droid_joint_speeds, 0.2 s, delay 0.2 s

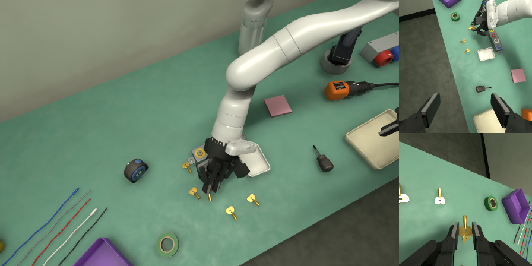R joints 55 61 65 116 56 -43 -37, 663 -202 83, 68 7 -73, 64 -54 54, 24. L joints 14 14 -5 96 -16 53 44, 507 109 309, 23 -33 -92, -81 -58 0, 85. Camera 814 -117 728, -38 -26 -89, -47 88 -6

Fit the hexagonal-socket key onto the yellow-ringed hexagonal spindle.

[0.16, -0.10, 0.13, -0.06, 0.89, 0.27, 0.05, 0.83, 0.00, 0.00, 0.00, 0.00, 0.00, 0.00, 0.00, 0.00]
